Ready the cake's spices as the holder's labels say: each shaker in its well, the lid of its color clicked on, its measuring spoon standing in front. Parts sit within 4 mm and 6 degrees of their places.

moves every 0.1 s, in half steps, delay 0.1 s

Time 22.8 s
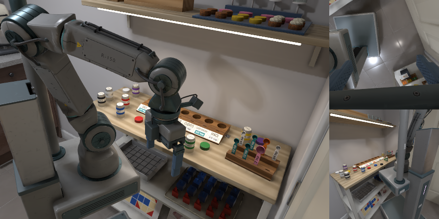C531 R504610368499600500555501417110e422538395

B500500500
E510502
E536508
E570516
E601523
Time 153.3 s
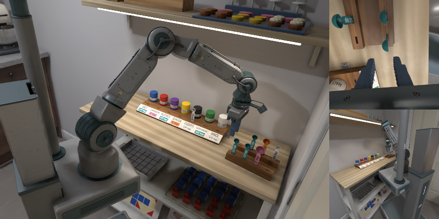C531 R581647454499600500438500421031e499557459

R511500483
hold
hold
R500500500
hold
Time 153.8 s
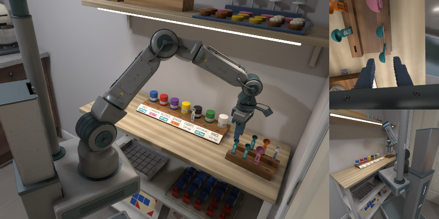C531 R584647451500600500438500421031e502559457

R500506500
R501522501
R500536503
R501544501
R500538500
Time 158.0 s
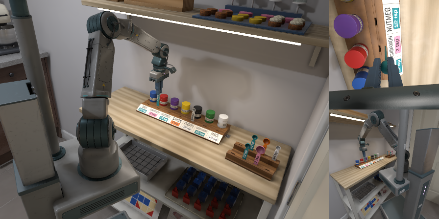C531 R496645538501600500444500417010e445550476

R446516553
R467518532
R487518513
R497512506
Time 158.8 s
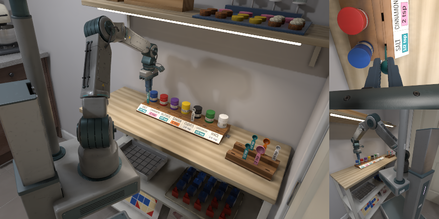C531 R483650550500600500444500417010e441555482

R501500499500498500500
R501504499
R503508497500496500500
R501510499
R501512499
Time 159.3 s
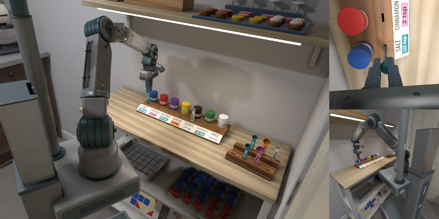C531 R484650550500600500445500416010e441556482

R499512499
R499512499
R500512500
R500512500
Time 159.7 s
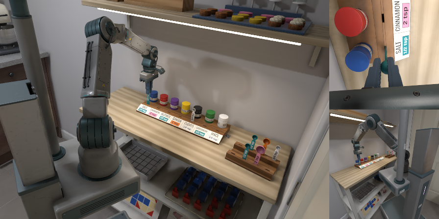C531 R484653550500600500446500416010e441556483

R501512499
R500510500
R500512500
R500512500
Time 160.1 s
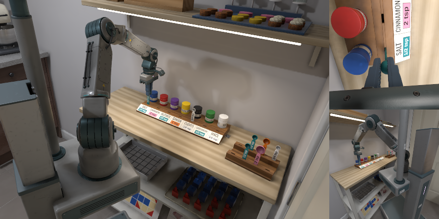C531 R484655550500600500446500416010e441557484

R501512499
R500508500
R500504500
hold
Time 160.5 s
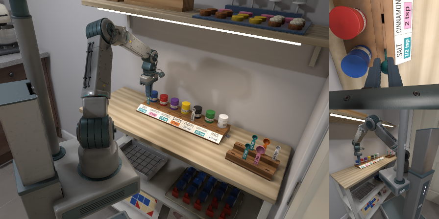C531 R484657550500600500446500416010e442558485

R500500500
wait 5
R500500500500500500512
hold
hold
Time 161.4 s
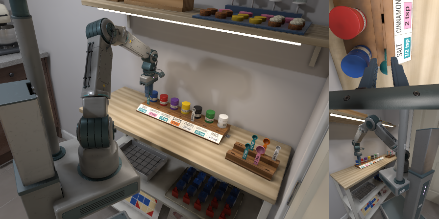C531 R484657550500600500446500416022e441558485

hold
R500494500
R500484500
R500472500
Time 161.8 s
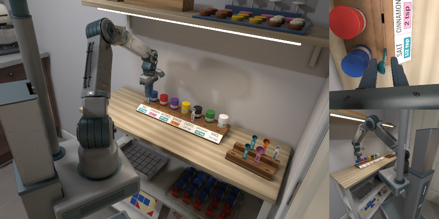C531 R484657550500600500446500416022e441558484

R501464499
R509464492
R524468476
R546478452500502500509
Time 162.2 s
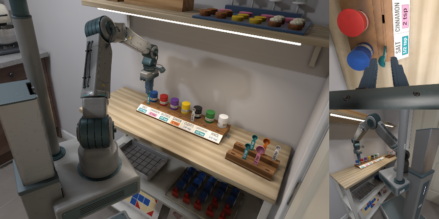C531 R485650549500600500446500416022e442555482

R567486434
R581494420
R586498416499502501500
R587500414
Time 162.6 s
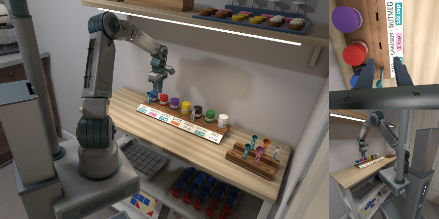C531 R498648536500600501445500416031e447550476

R587500414499504499500
R588500413
R587500414e537492483
R587500414499502501500e538496488
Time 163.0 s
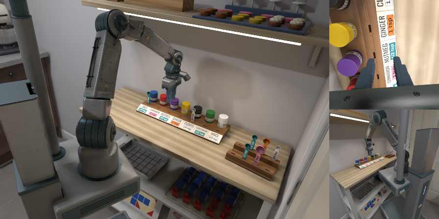C531 R516648519500600500444500417031e455547470

R587500414e541500488
R586500413500502500500
R586500413500502500500
R587500414499504499500
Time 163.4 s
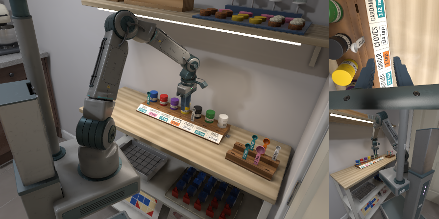C531 R533648502500600500443500418031e464547467

R588500416
R586500416
R587500414500502500500
R587500414
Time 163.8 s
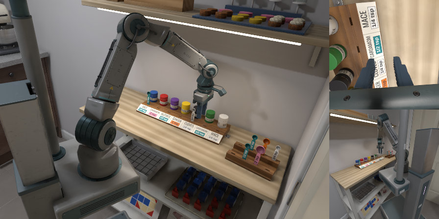C531 R551648485500600500441500419031e474548465

R587500414500502500500
R586500416499502499500e564526491
R586500416499504499500e565530489
R586500416e568532484
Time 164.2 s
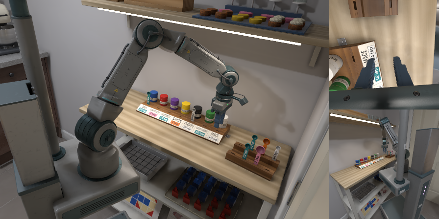C531 R569648468500600500440500420031e487552462

R586500413500502500500e572534477
R584500417500502500500
R577500424
R561500440
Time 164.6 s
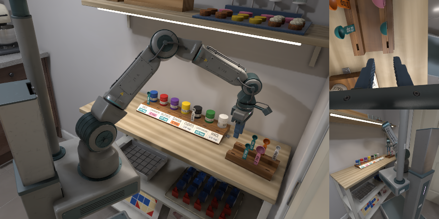C531 R586648451499600500439500421031e502559458

R543500458
R526500478
hold
hold
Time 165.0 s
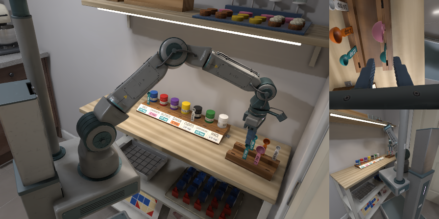C531 R594648444500600500438500421031e510564453

hold
hold
R500516500
R499532499
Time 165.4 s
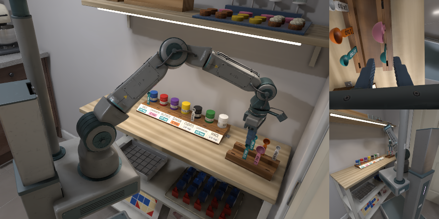C531 R594648444500600500439500421031e510564453

R499544499
R500540500
R500528500
R500516500
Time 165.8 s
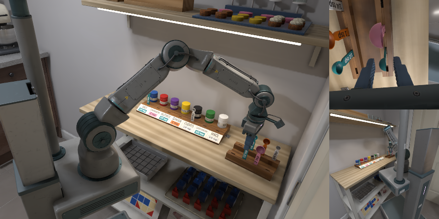C531 R594656444500600500439500421031e512567454

R500506500
hold
hold
R500500500500500500468
hold
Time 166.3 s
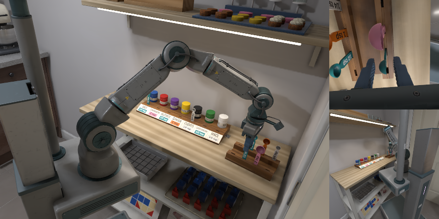C531 R594657444500600500438500421031e512567454

hold
hold
R500494500
R500484500
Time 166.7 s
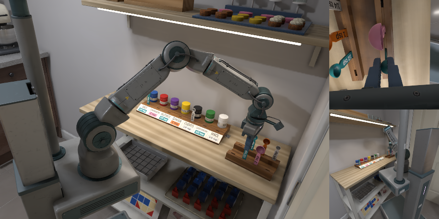C531 R594657444500600500438500421010e513567454

R500470500
R500460500
R491460508
R479466521
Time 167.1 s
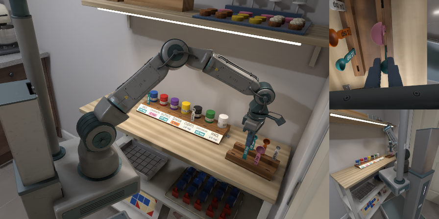C531 R594651444500600500438500421010e511566453

R460476542
R443484565
R431492579500498500500e436468535
R426496584e433470535
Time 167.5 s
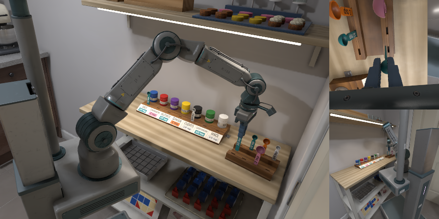C531 R585647453500600500439500421010e504560456

R423498584500498500500e435472531
R423498584500498500500e436472523
R423498584501498501500e439476521
R424498583501498501500
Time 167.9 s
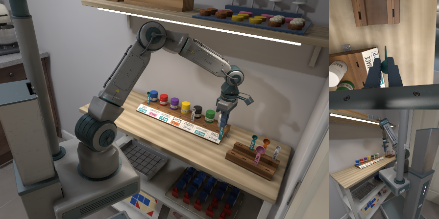C531 R569646470500600500440500420010e490554463

R424498583
R424498586500496500500
R424498586
R424498586
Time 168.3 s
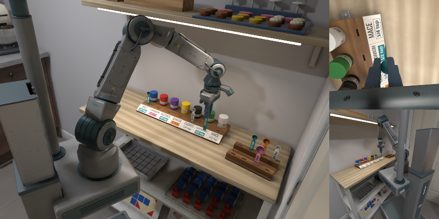C531 R554646487500600500441500419010e479550466

R424498583501498501500
R423498584
R424496586
R424498586500498500500e453502521
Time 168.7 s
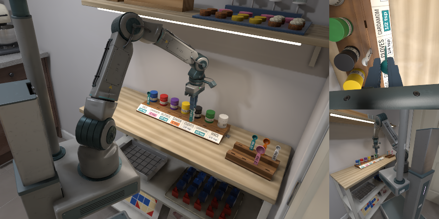C531 R539645504500600500442500418010e469548468

R424498586500496500500e455506522
R423500584e457508522
R427502580501498501500e463508522
R434508573501498501500e469510522
